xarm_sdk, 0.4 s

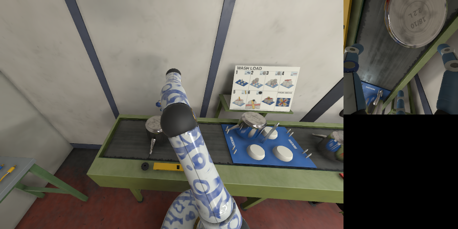R 577 177 189, 1 -1 -100, 100 0 1, 142, tips 0 -90 141, 78 45 142, -78 45 142. Base. Camera 23 156 706, 73 4 -68, 6 -100 0
arm.set_servo_cartesian([577.2, 177.4, 188.5, 179.5, 0.4, 89.8])
arm.set_gripper_position(850)
arm.move_thumb(0.0, -90.2, 141.5)
arm.move_index(77.7, 44.7, 141.9)
arm.move_middle(-78.0, 44.9, 142.0)
base.move(0.0, 0.0, 0.0)

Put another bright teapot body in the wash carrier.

arm.set_servo_cartesian([558.6, 259.7, 188.1, 179.7, -0.3, 78.5])
arm.move_thumb(0.0, -95.0, 138.4)
arm.move_index(82.4, 47.7, 138.3)
arm.move_middle(-81.6, 47.8, 138.4)
base.move(0.0, 0.1, 0.0)
